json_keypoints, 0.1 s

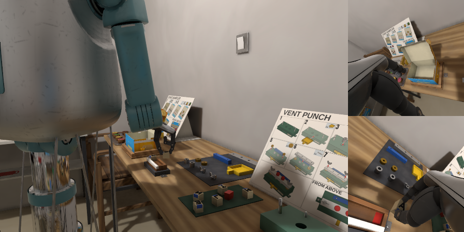R 376 -199 95, 0 -1 -100, 48 -88 1, 11, tips 15 28 124, 15 63 125, 7 45 63. L 404 68 342, 0 0 -100, -100 0 0, 96, tips 15 12 123, 21 -106 124, 4 -106 125. Base. Camera -504 -581 370, 92 36 -14, 36 -93 -2
{"right": {"points": [376.2, -197.4, 215.2, 368.7, -185.3, 95.0, 383.8, -212.7, 95.4], "thumb": [15.4, 27.7, 123.9], "index": [15.3, 63.0, 125.4], "middle": [6.8, 45.0, 63.0]}, "left": {"points": [404.2, 67.9, 461.7, 346.2, 68.0, 341.7, 462.2, 68.0, 341.7], "thumb": [15.2, 12.0, 123.1], "index": [21.2, -105.7, 124.2], "middle": [4.1, -106.2, 125.3]}, "base": [0.0, 0.0, 0.000]}

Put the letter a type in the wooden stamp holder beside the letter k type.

{"right": {"points": [400.3, -160.0, 213.6, 394.7, -152.2, 93.6, 406.9, -168.1, 93.7], "thumb": [16.5, 43.3, 119.3], "index": [17.6, 47.5, 120.3], "middle": [6.8, 44.6, 63.2]}, "left": {"points": [404.0, 68.2, 461.6, 346.0, 68.2, 341.6, 462.0, 68.2, 341.5]}}
